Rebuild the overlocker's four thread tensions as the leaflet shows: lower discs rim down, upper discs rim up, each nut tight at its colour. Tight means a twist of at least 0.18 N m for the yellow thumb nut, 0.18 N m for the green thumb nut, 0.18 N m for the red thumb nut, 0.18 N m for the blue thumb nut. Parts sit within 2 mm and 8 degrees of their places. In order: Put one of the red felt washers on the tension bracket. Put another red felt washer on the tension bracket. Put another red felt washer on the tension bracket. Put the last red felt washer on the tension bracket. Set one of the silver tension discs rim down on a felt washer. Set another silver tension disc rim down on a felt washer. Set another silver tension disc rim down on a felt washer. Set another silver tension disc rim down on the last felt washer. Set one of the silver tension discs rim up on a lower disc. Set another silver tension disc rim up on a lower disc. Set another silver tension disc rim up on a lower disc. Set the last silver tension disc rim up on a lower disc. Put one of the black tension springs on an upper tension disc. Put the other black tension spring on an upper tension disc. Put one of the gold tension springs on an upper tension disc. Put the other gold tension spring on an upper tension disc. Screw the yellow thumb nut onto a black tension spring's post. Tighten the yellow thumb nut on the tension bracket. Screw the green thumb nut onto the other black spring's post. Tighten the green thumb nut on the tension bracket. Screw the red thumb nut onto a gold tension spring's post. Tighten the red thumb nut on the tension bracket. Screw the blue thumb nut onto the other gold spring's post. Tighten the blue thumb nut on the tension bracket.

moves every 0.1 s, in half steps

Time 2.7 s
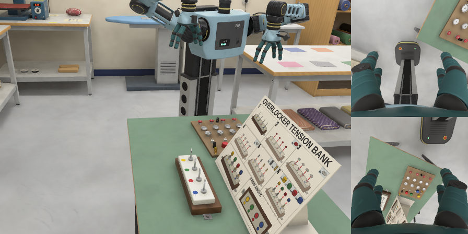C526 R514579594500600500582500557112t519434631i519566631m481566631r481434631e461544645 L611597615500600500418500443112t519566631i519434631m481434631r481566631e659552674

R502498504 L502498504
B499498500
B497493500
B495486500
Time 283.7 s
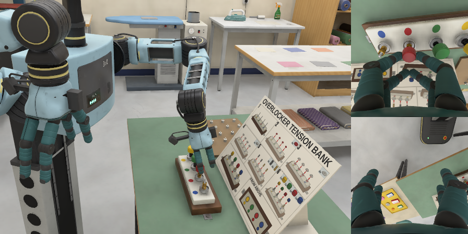C526 R450579371500600500528500596112t519434631i519566631m481566631r481434631e377544377 L528641456526597502493500600022t519518631i519480631m481493627r481507627e518572530

Lt500507500i500493500m500488502r500512502
Lt500504500i500497500m500487503r500513503
Lm500489503r500511503
Lm500493502r500507502
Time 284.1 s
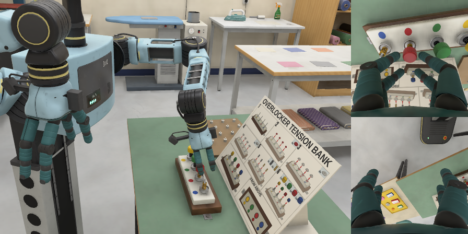C526 R450579371500600500528500596112t519434631i519566631m481566631r481434631e377544377 L528641456526597501496500600033t519524631i519475631m481481630r481519630e518572530

L498498505500492500500r500504501
L498492510500450500500m500497501
L496486515500402500500
L491484518500364500500
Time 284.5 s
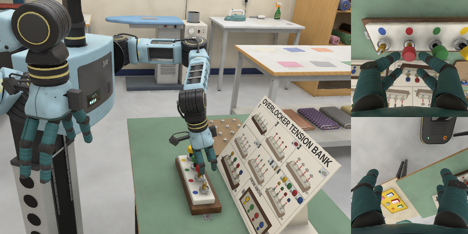C526 R450579371500600500528500596112t519434631i519566631m481566631r481434631e377543377 L528640457525597506476500597033t519524631i519475631m481477631r481523631e518572529

L488486517500344500500
L483490515500338500500e493504461
L482494513500336500500e494510469
L480496509500336500500
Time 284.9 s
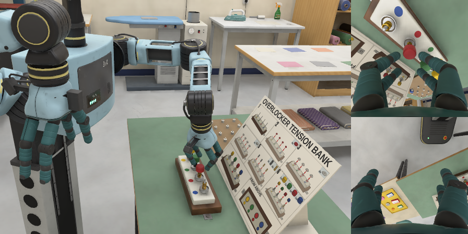C526 R450579371500600500528500596112t519434631i519566631m481566631r481434631e377544377 L526638459514597521416500555033t519524631i519475631m481476631r481523631e517573523

L478498506502336499500
L479498501502336499500
L481500498502336499500
L481500493500336500500
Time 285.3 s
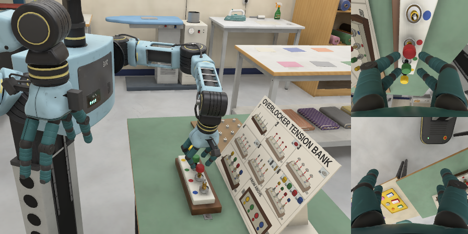C526 R450579371500600500528500596112t519434631i519566631m481566631r481434631e377544377 L522638459489597523409500459033t519524631i519475631m481476631r481523631e517576522

L484498490500336500500
L487498486500336500500
L493498486500336500500
L497500484500336500500e506496555
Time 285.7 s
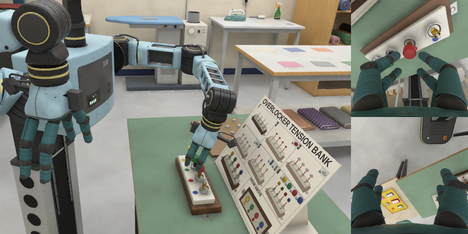C526 R450579371500600500528500596112t519434631i519566631m481566631r481434631e377544377 L520638457476597509464500407033t519524631i519475631m481476631r481523631e518578528

L501498484498336501500
L504498485498334501500
L508498485499334503500
L512498488499334503500
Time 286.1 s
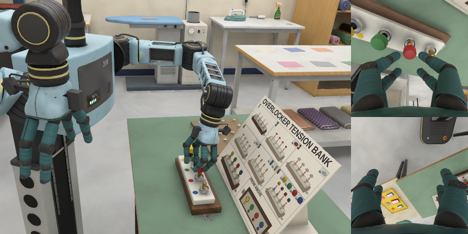C526 R450579371500600501528500596112t519434631i519566631m481566631r481434631e377544377 L521638453480597485560500420033t519524631i519475631m481476631r481523631e518576537

L514498491499336503500
L515498495498336501500
L515498499498336501500
L517502503498336501500
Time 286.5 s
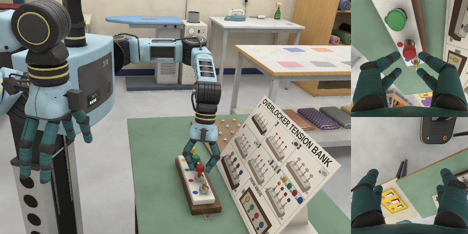C526 R450579371500600500528500596112t519434631i519566631m481566631r481434631e377544377 L524638452499597475600500497033t519524631i519475631m481476631r481523631e518573541

L517506508498336501500
L517510512497336499500e499480465
L513512514499342498500t499494500i500506500m500506500r500495500e499486461
L509508514499380498500t499498500i500502500m500502500r500499500e498486463
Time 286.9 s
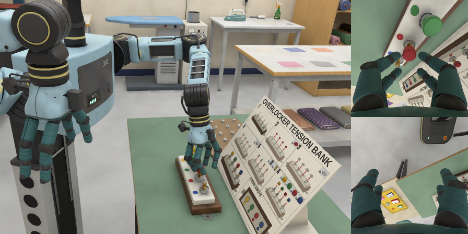C526 R450579371500600500528500596112t519434631i519566631m481566631r481434631e377543377 L527640453519597483566500575030t519523631i519476631m481477631r481523631e518570537

L504504509499424498500t500495499i500508498m500509498r500492498e499494474
L501500506t500495500i500505500m500505500r500496500
Lt500496500
Lt500502500i500498501m500503501r500498501
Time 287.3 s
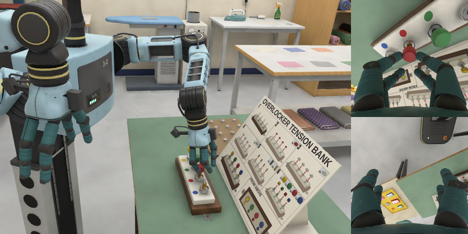C526 R450579371500600500528500596112t519434631i519566631m481566631r481434631e377543377 L528640454524597490539500592023t519519631i519480631m481483630r481517630e518569534

L498500501500508500500t500502500r500497501
L495500498500550500500t500496499i500506498m500504499r500497499
L492500493500598500500t500489497i500515495m500511495r500490496
L487498491500636500500t500485495i500521492m500517492r500484493
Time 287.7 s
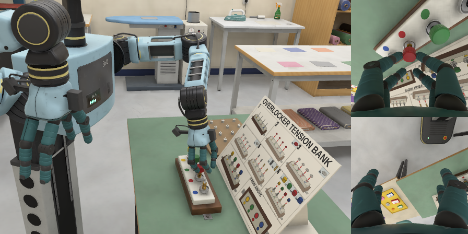C526 R450579371500600501528500596112t519434631i519566631m481566631r481434631e377543377 L527640453521597486556500583021t518518631i519481631m481488630r481513630e518569536

L483498492498654501500r500486493
L482498495498662501500t500486495i500520492r500490495
L479498499498664501500r500492496
L479498503497666499500
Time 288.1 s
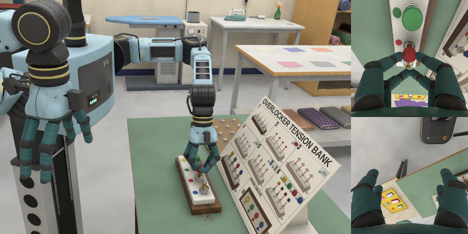C526 R451579371500600501528500596112t519434631i519566631m481566631r481434631e377544377 L525641452503597475599501513019t519517630i519482631m481495627r481507627e518573541

L479498508497666499500t500487495
L481498511497666499500
L483498515498666501500
L486498518500666500500
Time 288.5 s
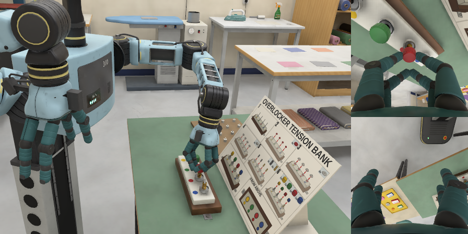C526 R450579371500600500528500596112t519434631i519566631m481566631r481434631e377544377 L521641453482597482572500430019t519517630i519482631m481495627r481507627e518577538

L490498520500666500500
L493498523500666500500e496496440
L498498523498666501500
L502498523500664500500
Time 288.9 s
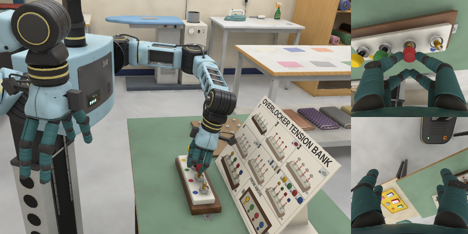C526 R450579371500600500528500596112t519434631i519566631m481566631r481434631e377544377 L520641456475597503490500401019t519517631i519482631m481495627r481507627e518578529

L508498521500664500500
L511498519500664500500
L514498516500666500500
L517498512500666500500
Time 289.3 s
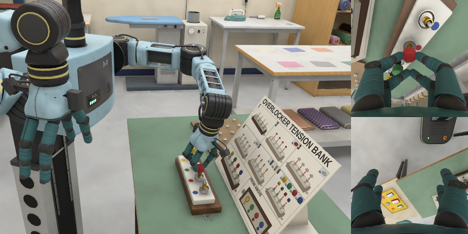C526 R450579371500600500528500596112t519434631i519566631m481566631r481434631e377544377 L521641459484597520423500437019t519517631i519482631m481495627r481507627e517577523

L519498507502666499500
L519498502502664499500
L519498498502664499500
L517498494500664500500
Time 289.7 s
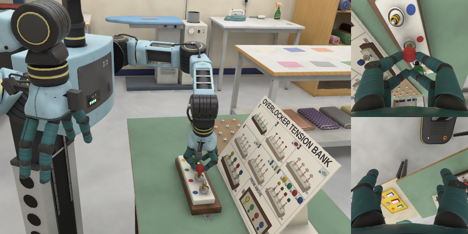C526 R450579371500600500528500596112t519434631i519566631m481566631r481434631e377544377 L525641460508597524405500532019t519517630i519482631m481495627r481507627e517574522

L515498490500664500500
L512498488500664500500
L507498486500658500500t500490497i500515495m500506498r500494498
L504498489500620500500t500497499i500505498m500502499r500498499
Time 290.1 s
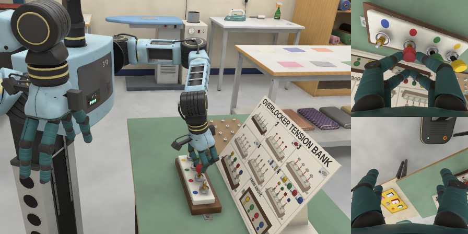C526 R450579371500600501528500596112t519434631i519566631m481566631r481434631e377544377 L528641457524597509465500594019t519517631i519482631m481495627r481507627e518572528

L501498493500574500500t500501500i500499500m500499500r500501500
L499498498500534500500t500503500i500497500m500497500r500503500
Lt500505500i500496500m500495500r500505500
Lt500507500i500494500m500488502r500511502
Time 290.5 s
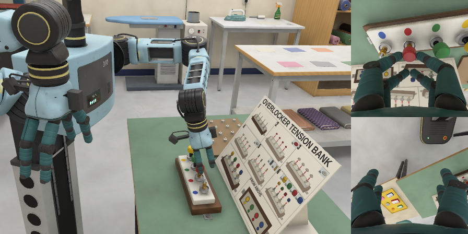C526 R450579371500600500528500596112t519434631i519566631m481566631r481434631e377544377 L528640456526597501497500600025t519520631i519479631m481492627r481510628e518571530

Lt500504500i500497500m500487503r500512503
Lm500488503r500510503
Lm500492502r500507502
L499498503500492500500
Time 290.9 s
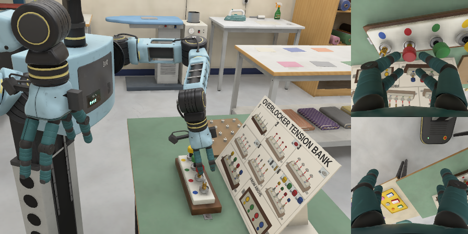C526 R450579371500600500528500596112t519434631i519566631m481566631r481434631e377544377 L528640456526597501497500600032t519524631i519476631m481480630r481520630e518571531

L497494508500450500500m500497501
L495490513500402500500e495494467
L492488517500364500500r500501500
L489488519500346500500
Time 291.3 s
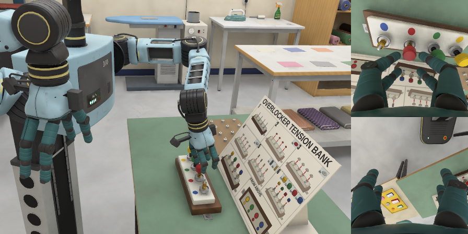C526 R450579371500600500528500596112t519434631i519566631m481566631r481434631e377544377 L528639457523597510458500591032t519524631i519476631m481476631r481523631e517571527

L485490516502340499500
L483494515502336499500
L480496509502336499500
L478498506502336499500
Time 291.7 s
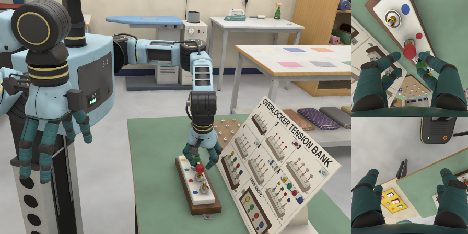C526 R450579371500600500528500596112t519434631i519566631m481566631r481434631e377543377 L525638460506597525403500525032t519524631i519476631m481476631r481524631e517573522

L479500501502336499500
L480498496499336498500
L481500493500336500500
L484498490500336500500
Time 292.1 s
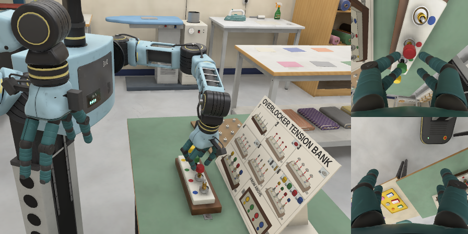C526 R450579371500600500528500596112t519434631i519566631m481566631r481434631e377543377 L522638459487597522413500450032t519524631i519476631m481476631r481524631e517576523

L488500488500336500500e508504540
L492498484500334500500
L497498484500334500500
L500498482499334503500
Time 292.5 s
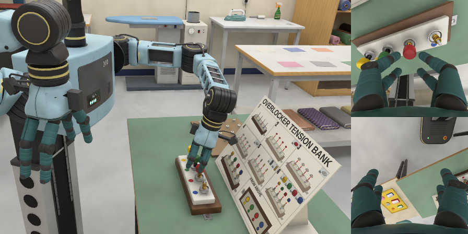C526 R450579371500600500528500596112t519434631i519566631m481566631r481434631e377544377 L520638456475597504485500401032t519524631i519476631m481476631r481524631e518576530

L504498485499336503500
L507498486498336501500
L511498490498336501500
L514498491498336501500
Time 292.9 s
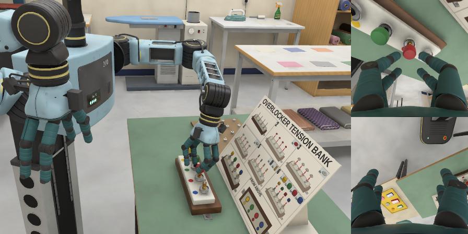C526 R450579371500600501528500596112t519434631i519566631m481566631r481434631e377544377 L521638453484597481576500435032t519524631i519476631m481476631r481524631e518575538

L515498495498336501500
L517500499498334501500e498468505
L517502503498334501500e498464490
L517506508498334501500
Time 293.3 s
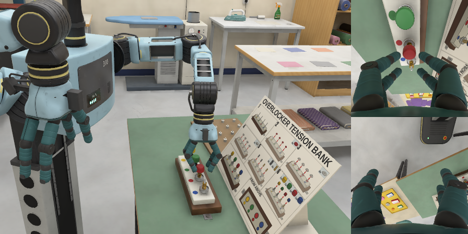C526 R450579371500600500528500596112t519434631i519566631m481566631r481434631e377543377 L525639452505597476598500518032t519524631i519476631m481476631r481524631e518570540

L515510513498336501500
L513510514497342499500t500495500i500505500m500505500r500494500
L510506511497380499500t500489500r500490500
L504504509499426498500i500505500m500505500r500495500
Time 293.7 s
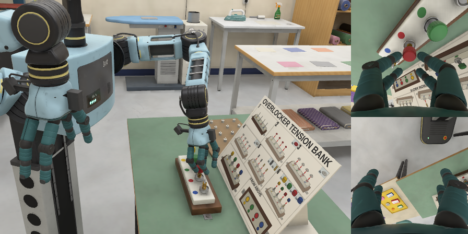C526 R450579371500600500528500596112t519434631i519566631m481566631r481434631e377544377 L527640454522597487552500585025t519520631i519479631m481479631r481520631e518568535

L501502506499464498500t500498500i500505500m500505500r500495500
Lt500502500i500501500m500505500r500497500
Lt500496499i500505499m500504499r500496499
L498500501500508500500t500490497i500512496m500510496r500490496
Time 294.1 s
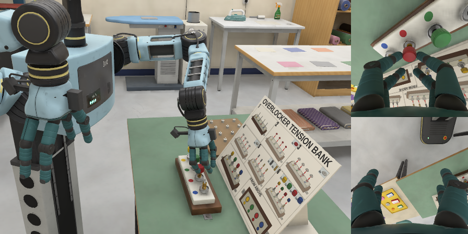C526 R450579371500600500528500596112t519434631i519566631m481566631r481434631e377544377 L528640454524597490538500592023t519519631i519480632m481484631r481515631e518568534

L496500497500550500500t500485495i500518493m500514493r500485493
L492498493500598500500i500518493m500513494
L487498491500636500500t500486494i500520492m500510495r500490495
L482498491500656500500i500519492m500507497r500493497e501514535
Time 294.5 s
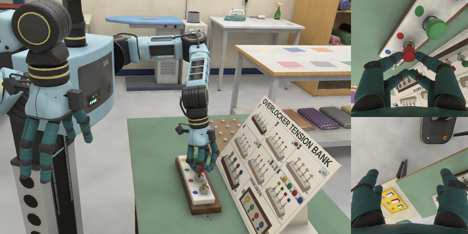C526 R451579371500600500528500596112t519434631i519566631m481566631r481434631e377544377 L527641453518597482571500570019t519517631i519481631m481493627r481505627e518569537

L480498494498662501500
L478498500498664501500
L478498504498664501500
L477498508498666501500
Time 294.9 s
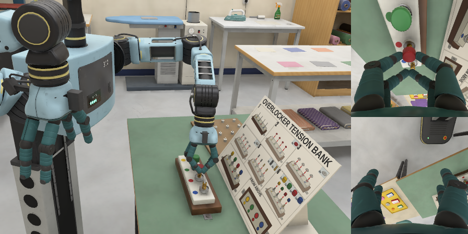C526 R451579371500600501528500596112t519434631i519566631m481566631r481434631e377544377 L524641452497597475599500490019t519517631i519481631m481493627r481505627e518572540

L479498512498666501500
L481498516498666501500
L485498520498666501500
L491498522500666500500
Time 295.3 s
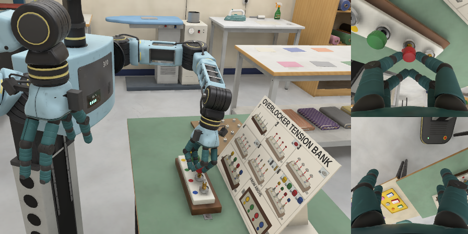C526 R450579371500600500528500596112t519434631i519566631m481566631r481434631e377544377 L521641453478597487554500416019t519517631i519482631m481493627r481505627e518577536

L493498523500666500500
L499498525500664500500
L504498522500664500500e492490446
L508498523500664500500
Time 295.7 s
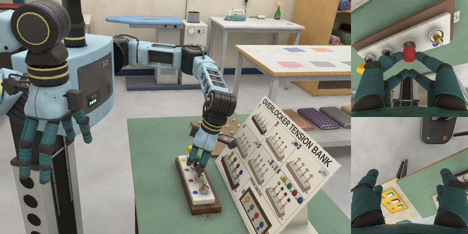C526 R450579371500600500528500596112t519434631i519566631m481566631r481434631e377544377 L520641456475597506478500402019t519517631i519482631m481493627r481505627e518578527

L513498518500666500500
L516498515500666500500
L519498511500664500500
L519498507502664499500
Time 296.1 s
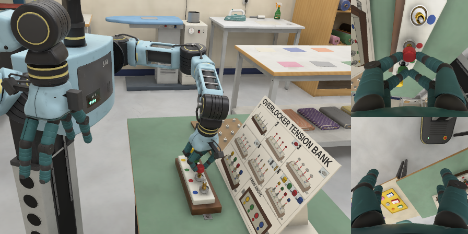C526 R450579371500600500528500596112t519434631i519566631m481566631r481434631e377544377 L522641460491597524406500467019t519517631i519482631m481493627r481505627e517576522

L519498502502664499500
L519498498502664499500
L517498494500666500500
L515498490500666500500
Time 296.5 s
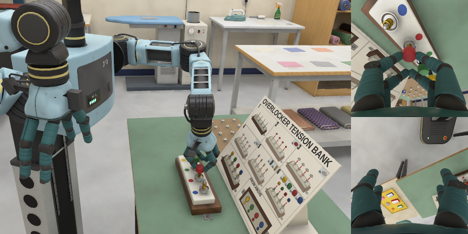C526 R450579371500600500528500596112t519434631i519566631m481566631r481434631e377544377 L526641459514597522415500552019t519517630i519482631m481493627r481505627e517573523

L511498486500664500500
L508498485500656500500t499490497i500514495m500505498r500495498
L503498488500618500500t500497499i500505498m500502499r500498499
L501498493500574500500t500501500i500499500m500499500r500501500
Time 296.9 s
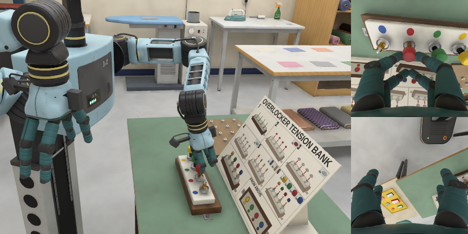C526 R450579371500600500528500596112t519434631i519566631m481566631r481434631e377544377 L528641457525597505482500598020t519517631i519481631m481493627r481505627e518571529

Lt500503500i500497500m500497500r500503500
L498498501500514500500t500505500i500495500m500495500r500505500
Lt500506500i500494500m500489502r500512502
Lt500504500i500497500m500488503r500514503
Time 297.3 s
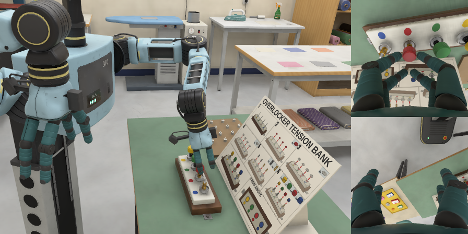C526 R450579371500600501528500596112t519434631i519566631m481566631r481434631e377544377 L528641456526597501498500600030t519522631i519477631m481488628r481511628e518571530

Lm500490503r500512503
Lm500493502r500508502
L499498503500492500500
L497494508500450500500
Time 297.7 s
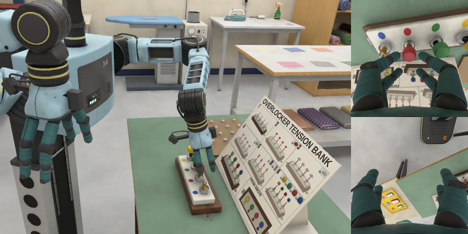C526 R450579371500600500528500596112t519434631i519566631m481566631r481434631e377544377 L528641456526597501497500600033t519524631i519475631m481478631r481522631e518571530

L495490513500402500500
L492488517500364500500e494498459
L489488519500344500500r500501500
L485490516499338498500m500499500
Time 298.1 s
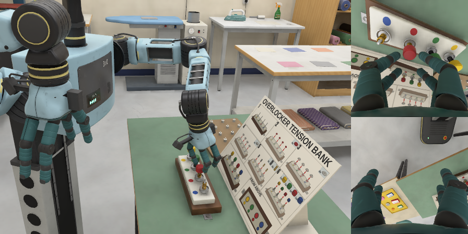C526 R450579371500600500528500596112t519434631i519566631m481566631r481434631e377543377 L527639458520597515440500580033t519524631i519475631m481477631r481523631e517571525

L482494513499336498500
L480496509500336500500
L478498506500336500500
L479500503502336499500
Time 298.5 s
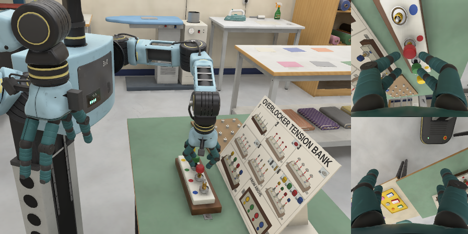C526 R450579371500600500528500596112t519434631i519566631m481566631r481434631e377543377 L524639460501597525400500504033t519524631i519475631m481476631r481524631e517573521

L479500499502336499500
L481500493500336500500
L484500490500336500500e508510531
L489498485500336500500e507504539
